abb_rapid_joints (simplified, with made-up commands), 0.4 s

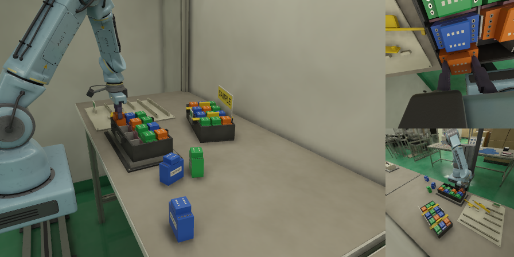R joints -8 31 37 122 -42 42 55, 394 252 93, 0 1 -100, 1 -100 -1, 35. Torso joints 530. Base. Camera 167 -788 441, 45 81 -38, 88 -48 1
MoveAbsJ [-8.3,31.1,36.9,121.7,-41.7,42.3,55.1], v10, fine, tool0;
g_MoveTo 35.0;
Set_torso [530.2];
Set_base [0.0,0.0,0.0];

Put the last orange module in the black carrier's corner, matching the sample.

MoveAbsJ [-9.2,32.1,35.6,122.1,-42.4,40.8,56.6], v30, fine, tool0;
g_MoveTo 25.3;
Set_base [0.0,-0.1,0.0];
